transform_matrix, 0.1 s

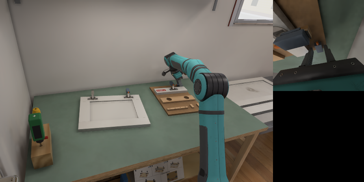R 848 -393 857, -11 -45 -89, 97 -24 0, 36. Base. Camera -115 524 1512, 75 -43 -50, -45 -89 8
matrix: 0.213 0.971 -0.111 0.848 0.859 -0.240 -0.452 -0.393 -0.465 0.001 -0.885 0.857; gripper: 0.036
base: 0.000 0.000 0.000

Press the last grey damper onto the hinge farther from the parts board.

matrix: 0.213 0.971 -0.111 0.847 0.859 -0.240 -0.452 -0.395 -0.465 0.001 -0.885 0.851
